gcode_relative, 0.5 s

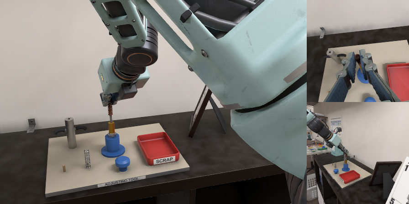R 634 125 176, 74 15 -66, 20 -98 0, 12. Camera -97 190 466, 90 -22 -38, -25 -97 -1

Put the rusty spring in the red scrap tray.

G91 G1 X-5.0 Y-14.1 Z61.9 A0.5 B0.4 C-1.0 S7.9
